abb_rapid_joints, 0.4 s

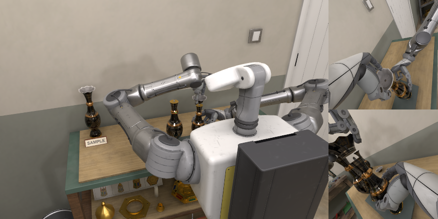R joints 67 73 -80 126 135 -3 21, 532 -72 902, -31 87 -38, 94 34 0, 61, tips 12 10 134, 26 86 135, 7 89 135, -11 47 60. L joints 84 35 -51 125 68 -92 62, 528 -68 1056, 0 0 -100, -77 64 0, 38, tips 12 -13 134, 17 -86 135, 7 -48 68, -11 -46 60. Torso joints 606. Base. Camera -467 382 1593, 85 -23 -48, -28 -96 -3
T_ROB_R: MoveAbsJ [67.5,72.7,-79.9,125.7,135.1,-2.9,21.3], vmax, fine, tool0;
T_ROB_R: g_MoveTo 61.3;
T_ROB_R: Set_thumb [11.9,10.0,133.9];
T_ROB_R: Set_index [26.1,85.6,135.3];
T_ROB_R: Set_middle [7.2,89.5,135.1];
T_ROB_R: Set_ring [-10.8,47.0,60.3];
T_ROB_L: MoveAbsJ [83.8,34.8,-50.5,124.8,67.9,-91.6,61.9], vmax, fine, tool0;
T_ROB_L: g_MoveTo 38.0;
T_ROB_L: Set_thumb [12.4,-12.9,133.8];
T_ROB_L: Set_index [17.1,-85.8,135.3];
T_ROB_L: Set_middle [6.7,-48.3,67.9];
T_ROB_L: Set_ring [-10.7,-46.3,60.0];
Set_torso [605.6];
Set_base [0.0,0.0,0.0];

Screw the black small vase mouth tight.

T_ROB_R: MoveAbsJ [67.1,72.6,-80.0,125.6,135.0,-2.9,21.0], vmax, fine, tool0;
T_ROB_R: g_MoveTo 46.6;
T_ROB_R: Set_thumb [13.0,34.2,131.1];
T_ROB_R: Set_index [24.4,72.4,133.4];
T_ROB_R: Set_middle [6.9,77.2,132.3];
T_ROB_R: Set_ring [-10.8,47.1,60.3];
T_ROB_L: MoveAbsJ [82.6,34.6,-51.5,125.4,66.4,-91.1,62.2], vmax, fine, tool0;
T_ROB_L: g_MoveTo 23.0;
T_ROB_L: Set_thumb [10.9,-24.9,132.8];
T_ROB_L: Set_index [17.4,-76.1,134.4];
T_ROB_L: Set_middle [6.7,-48.1,68.1];
T_ROB_L: Set_ring [-10.7,-46.1,60.2];
Set_base [0.1,0.0,0.0];
